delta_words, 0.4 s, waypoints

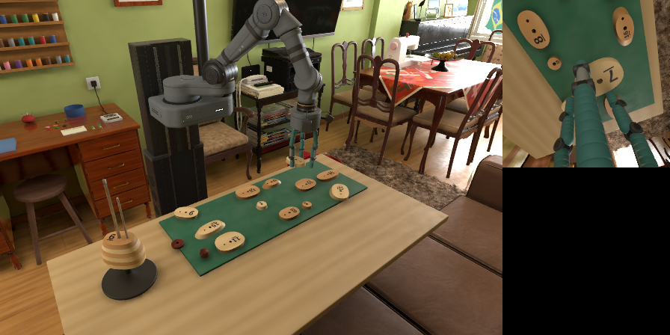R 181 563 1045, 0 100 1, -82 -1 57, 62. Base. Camera 1526, 0 49 87, 100 1 0

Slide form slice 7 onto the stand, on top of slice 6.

R left 84 up 50 near 117 ccw 9 tipleft 1 close 8 B500500500
